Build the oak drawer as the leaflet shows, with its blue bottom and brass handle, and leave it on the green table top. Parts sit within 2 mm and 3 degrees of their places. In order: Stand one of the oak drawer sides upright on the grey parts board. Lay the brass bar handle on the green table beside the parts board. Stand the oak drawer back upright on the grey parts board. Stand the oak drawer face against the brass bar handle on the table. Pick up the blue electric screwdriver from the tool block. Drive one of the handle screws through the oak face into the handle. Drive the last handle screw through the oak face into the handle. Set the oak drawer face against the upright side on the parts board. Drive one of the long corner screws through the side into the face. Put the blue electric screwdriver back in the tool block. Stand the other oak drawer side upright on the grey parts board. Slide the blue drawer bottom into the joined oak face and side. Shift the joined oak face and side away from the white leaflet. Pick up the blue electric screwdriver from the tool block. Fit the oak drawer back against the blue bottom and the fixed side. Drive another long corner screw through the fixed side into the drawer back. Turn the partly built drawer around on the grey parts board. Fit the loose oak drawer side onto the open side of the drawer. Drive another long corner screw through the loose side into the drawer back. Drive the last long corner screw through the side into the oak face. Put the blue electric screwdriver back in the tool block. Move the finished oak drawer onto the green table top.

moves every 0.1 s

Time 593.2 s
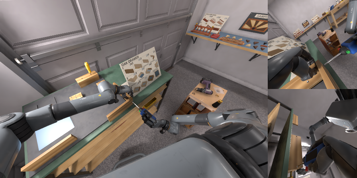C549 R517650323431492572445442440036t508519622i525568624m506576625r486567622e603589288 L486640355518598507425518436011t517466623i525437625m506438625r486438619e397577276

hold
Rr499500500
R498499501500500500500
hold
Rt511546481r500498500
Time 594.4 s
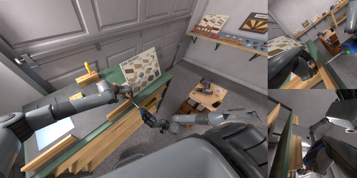C549 R517650323430493572445442440036t508520622i525568624m506576625r486568622e603589288 L486640355518598507425518436011t517466623i525437625m506438625r486438619e397577276

Lt502482494i499513496m500505498r500502500
Lt500501500i500499500m500499500r500499500
Rr499501500
Lt500501500i500498500m500498500r500498500
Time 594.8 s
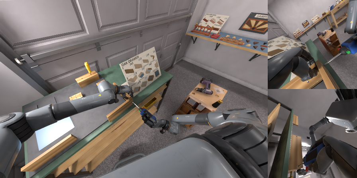C549 R517650323431493572445442440036t508520622i525568624m506576625r486568622e603589288 L486640355518598507425518436016t517468623i525436625m506437626r486437620e397577276

Lt500501500i500498500m500498500r500498500
Rr500497499 Lt500503500i500497500m500496500r500496500
Lt500509500i501492500m500493500r499491501
Rr500496499 Lt500508500i501494500m500495499r499493501
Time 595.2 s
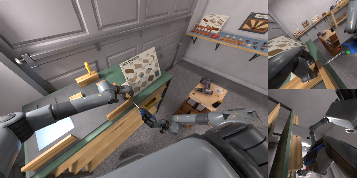C549 R517650323431493572445442440036t508520622i525568624m506576625r486568622e603589288 L486640355518598507425518436027t517474623i526430625m506431625r485430620e397577276

Lt500505500i500498500r500496501
Lr500501500
hold
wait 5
L499498499
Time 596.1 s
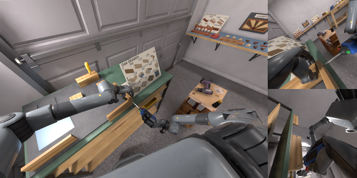C549 R517650323430493571445442440036t508519622i525568624m506576625r486567622e603589288 L486640355518598507425518436031t517477623i526430625m506430625r485430621e397577276

L499495499
L499489499499500501500
L498482500
L493483500497500503500
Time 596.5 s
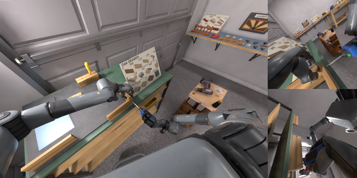C549 R517650323430493572445442440036t508519622i525568624m506576625r486567622e603589288 L485634355517598506425517436031t517477623i526430625m506430625r485430621e396575276

L487490500495500507500
L486498500494500508500
L489503500494500506500
L493506500496500504500
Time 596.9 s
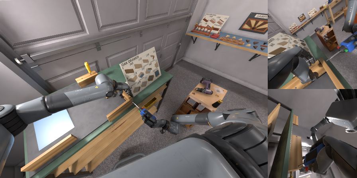C549 R517650323430493572445442440036t508519622i525568624m506576625r486567622e603589288 L480634355507600497424504435031t517477623i526430625m506430625r485430621e396569278

L497507500
L498507499
L499505499
hold
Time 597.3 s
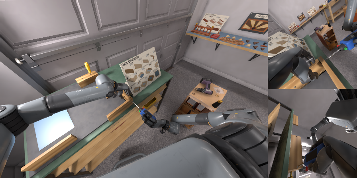C549 R517650323431493572445442440036t508519622i525568624m506576625r486567622e603589289 L479636355507600498424503435030t517477623i526430625m506430624r485430621e397569279

hold
Lm500499501
Rt510546481
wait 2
Li500501499m500498502
L499505499
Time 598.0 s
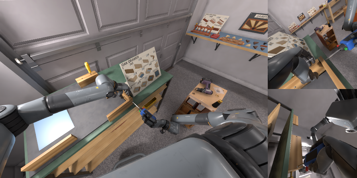C549 R517650323430493572445442440036t507520622i525568624m506576625r486567622e603589289 L479636355507600498424504435030t517477623i526430625m506431624r485430621e397569279

L498508499
L497511498i500499500
L496514497
R499500501 L495517497i500499501m500497503
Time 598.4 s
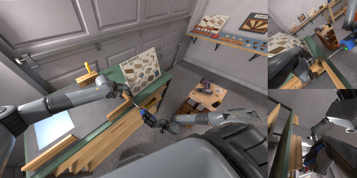C549 R517650324431493572444442440036t507520622i525568624m506576625r486567622e603589289 L479636355507600500424505435030t517477623i526430624m506431623r485430621e396570279

L495520497m500496503
L494522496
L494523496m500496504
Lm500496504
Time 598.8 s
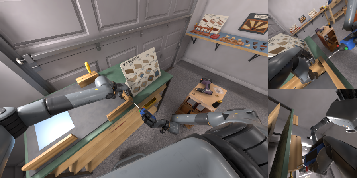C548 R517650324431493572444442440036t507519622i525568624m506576625r486567622e603589290 L479636356509600501424508436030t517477623i526430624m506431623r485430621e396571279

Lm500496504
Lm500495504
hold
hold
Lm500494505
Li500499501
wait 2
L496525496m500493505
L497527494
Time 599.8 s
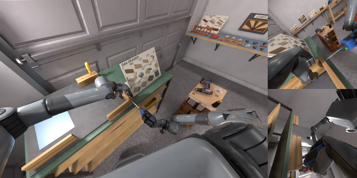C548 R517650324431493572444442440036t507519622i525568624m506576625r486567622e603589290 L479636356509600502424508436030t517477623i526430625m506431624r485430621e395571279

L497527494
hold
Lm500492505
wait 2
R498500504
R497500505 Lm500491505
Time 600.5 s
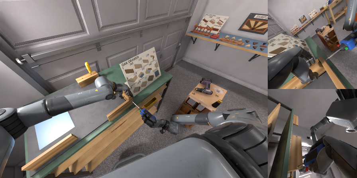C548 R517650324431493572444442440036t507519622i525568624m506576625r486567622e603589290 L479636356509600503424509435030t517477623i526430625m506431624r485430621e395572278

R496500506
hold
hold
R496500506 Lm500491505
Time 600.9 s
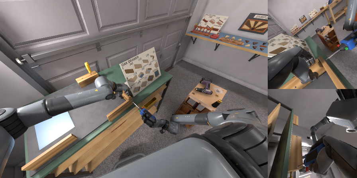C548 R516650324431493572444442440036t506519622i525567624m506576625r486568622e603589290 L479636356509600503424509435031t517477623i526429625m506429624r485430621e395572278

Li500499500
R496500507 Lm500492505
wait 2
Rt514546482 L497528494i500500499
L497529493
Li500501500
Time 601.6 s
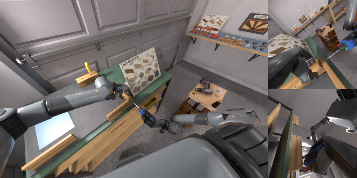C548 R516650324431493572444443440036t506519622i525567624m506576625r486568622e603589290 L479636356508600503424509435032t517477623i526429624m506429624r485430621e395572278

Lm500493506
L497528493
Li500502500
hold
R495499508 Li500502500
Li500503500m500494506
R494500509
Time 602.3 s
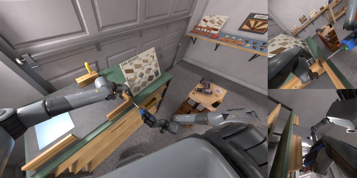C548 R516650324431493572444443440036t506519622i525567624m506576625r486568622e603589290 L479636356509600504424509435031t517477623i526429625m506429624r485430621e395572278

hold
R494499509
hold
R493499510
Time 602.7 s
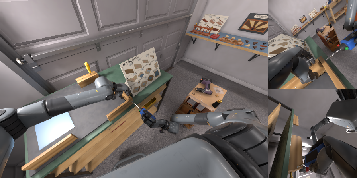C548 R516650324431493572444443440036t506519622i525567624m506576625r486568622e602589290 L479636356508600504424509435030t517477623i526430625m506430624r485430621e395572278

Rt515546482r500496499
Rm500483495r501492497
hold
hold
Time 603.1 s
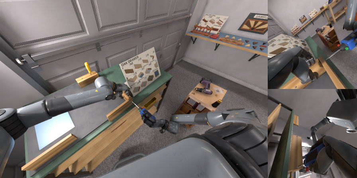C548 R516650324431492572444443440036t506519622i525567624m506576625r486567621e602589290 L479636356508600504424509435031t517477623i526430625m506429625r485430621e395572278

hold
hold
R492499511
Li500501500
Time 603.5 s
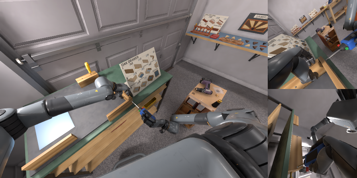C548 R516650325431492572444443440036t506519622i525567624m506576625r486567621e602589290 L479636356508600504424509435031t517477623i526430625m506429625r485430621e395572278

hold
R492499512
hold
Lm500495505
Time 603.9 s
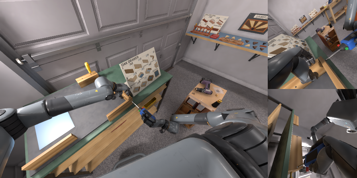C548 R516650325431492572444443440036t506519622i525567624m506576625r486567621e602589291 L479636356508600504424509435031t517477623i526430625m506429625r485430621e395572278

hold
hold
R491499512 Lm500496505
hold
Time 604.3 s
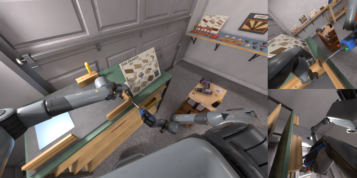C548 R515650325431492572444443440036t506519622i525567624m506576625r486567621e602589291 L479636356508600504424509435031t517477623i526430625m506428625r485430621e395572278

hold
R491499513
Lm500497505
Li500500499
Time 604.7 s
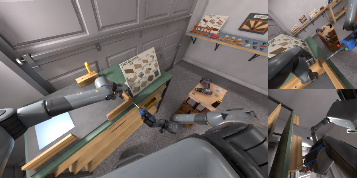C548 R515650325430492571444443439036t506519622i525567624m506576625r486567621e602590291 L479636356508600504424509435031t517477623i526431625m506428625r485430621e395572279

R490498513
hold
Li500499501m500498505
hold
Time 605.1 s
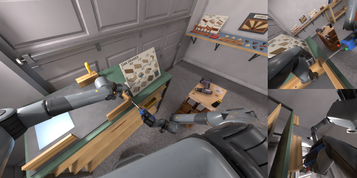C548 R515650325431492571444443439036t506519622i525567624m506576625r486567621e602589291 L479636356508600504424509435031t517477623i526430624m506428625r485430621e394572279

R491499513
hold
Lm500499504
hold
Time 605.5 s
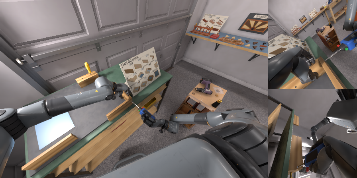C548 R515650325430492571444443439036t505519622i525567624m506576625r486567621e602590291 L479636356508600504424509435031t517477623i526430625m506428625r485430621e394572279

L498530492
L499530492m500500504
R491499513498500501500
hold
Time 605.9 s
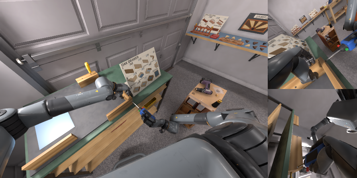C548 R515650325430492571444443439036t505519622i525567624m506576625r486567621e602590291 L479636356508600504424509435031t517477623i526430625m506429625r485430621e395572279

hold
hold
R490498513 Li500500499
R490498514 Lm500500504
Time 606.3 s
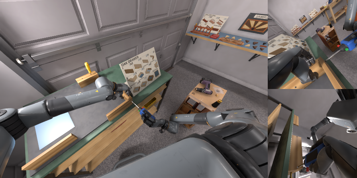C548 R515650325430492571444443440036t505519622i525566624m506576625r486567621e602590291 L479636356508600504424509435031t517477623i526430624m506429625r485430621e395572279

hold
R490499514
Li500500501
hold
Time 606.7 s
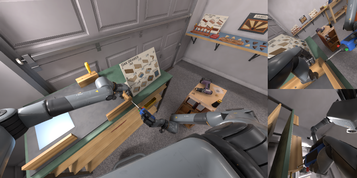C548 R515650325430492571444443439035t505519622i525566624m506576625r486567621e602590291 L479636356508600504424509435031t517477623i526430625m506429625r485430621e395572279

R489498514
hold
hold
R490499514 L497531492
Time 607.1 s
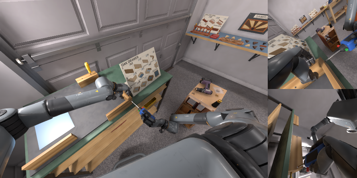C548 R515650325431492571444443440035t505519621i525566624m506576625r486567621e602590291 L479636356508600504424509435031t517477623i526430625m506429625r485430621e395572279

L498531493m500500503
hold
hold
Li500499500
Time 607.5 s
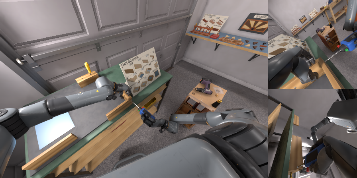C548 R515650325431492572444443439035t504519621i525566624m506576625r486567621e602590291 L480636356509600504424509435030t517477623i526431625m506430624r485430621e395572279

R490498514 L497531492
Lm500499504
Li500499500
R490499514
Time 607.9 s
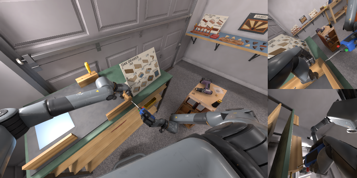C548 R515650325431492572444443440035t504519621i525566624m506576625r486567621e602590291 L480636356508600504424509435030t517477623i526430624m506430624r485430621e395572279

hold
hold
R489498515
Lm500498505
